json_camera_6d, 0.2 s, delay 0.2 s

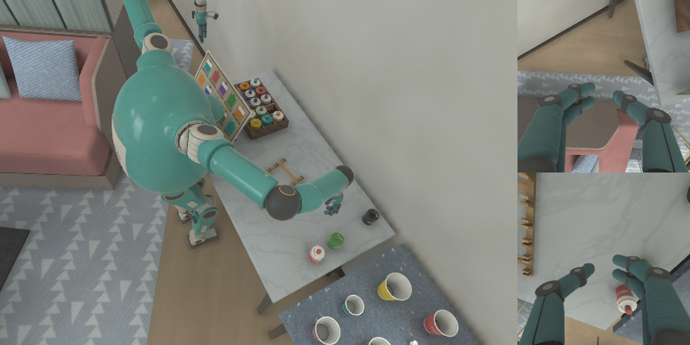R 251 136 1207, -10 53 84, 89 43 -17, 25, tips 0 -22 145, 12 21 147, -12 20 146. L -288 -690 1568, -10 52 85, 1 85 -52, 25, tips 0 22 146, 12 -20 147, -12 -20 147. Base. Camera 1970, 9 -52 -85
{"right": {"position": [0.251, 0.136, 1.207], "rotation": [0.452, -0.730, 0.512, 0.886, 0.432, -0.167], "gripper": 0.025, "thumb": [0.000, -0.022, 0.145], "index": [0.012, 0.021, 0.147], "middle": [-0.012, 0.020, 0.146]}, "left": {"position": [-0.288, -0.690, 1.568], "rotation": [0.995, 0.045, 0.091, 0.009, 0.853, -0.522], "gripper": 0.025, "thumb": [0.000, 0.022, 0.146], "index": [0.012, -0.020, 0.147], "middle": [-0.012, -0.020, 0.147]}, "base": [0.000, 0.000, 0.000]}

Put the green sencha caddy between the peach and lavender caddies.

{"right": {"position": [0.303, 0.218, 1.166], "rotation": [0.542, -0.679, 0.495, 0.835, 0.505, -0.220], "gripper": 0.025, "thumb": [0.000, -0.022, 0.145], "index": [0.012, 0.021, 0.146], "middle": [-0.012, 0.020, 0.146]}, "left": {"position": [-0.287, -0.690, 1.567], "rotation": [0.995, 0.045, 0.091, 0.009, 0.853, -0.521], "gripper": 0.025, "thumb": [0.000, 0.023, 0.146], "index": [0.012, -0.021, 0.147], "middle": [-0.012, -0.020, 0.147]}, "base": [0.000, 0.000, 0.000]}
